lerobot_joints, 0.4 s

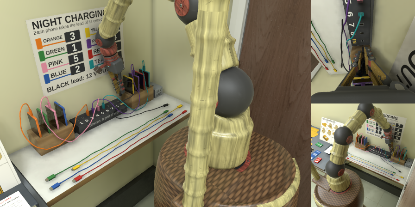R joints 9 31 27 81 -24 38 100, 670 -167 105, 5 -25 -97, 100 0 5, 9. Torso joints 260. Base. Camera -239 533 695, 60 -62 -51, -72 -70 0
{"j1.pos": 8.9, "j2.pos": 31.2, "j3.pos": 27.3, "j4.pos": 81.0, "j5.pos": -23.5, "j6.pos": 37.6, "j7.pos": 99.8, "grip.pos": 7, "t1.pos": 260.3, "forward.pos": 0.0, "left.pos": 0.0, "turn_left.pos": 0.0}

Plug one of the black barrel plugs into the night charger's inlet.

{"j1.pos": 8.7, "j2.pos": 31.1, "j3.pos": 27.3, "j4.pos": 81.1, "j5.pos": -23.6, "j6.pos": 37.6, "j7.pos": 100.0, "grip.pos": 4, "t1.pos": 260.3, "forward.pos": -0.1, "left.pos": 0.1, "turn_left.pos": 0.0}
